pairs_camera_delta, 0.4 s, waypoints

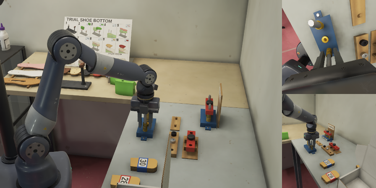R 17 126 1433, 0 89 46, 99 8 -15, 31. Base. Camera 821, 0 -89 -46

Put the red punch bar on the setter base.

position x=+0 y=-9 z=-5 grip=+21 | base forward=+0 left=+0 turn_left=+0.0
